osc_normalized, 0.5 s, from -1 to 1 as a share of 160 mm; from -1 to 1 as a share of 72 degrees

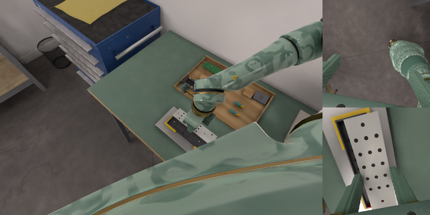R 262 -234 939, 0 0 -100, 41 -91 0, 43. L 328 492 1335, 0 0 -100, 0 -100 0, 110. Base. Head -23 60. Camera 92 -26 1481, 46 -20 -87, -40 -92 0

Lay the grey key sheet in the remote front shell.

[-0.045, 0.093, -0.131, -0.009, -0.004, 0.006, 0.31, 0.000, 0.000, 0.000, 0.000, 0.000, 0.000, -1.00, 0.000, 0.000, 0.000, 0.000, 0.000]
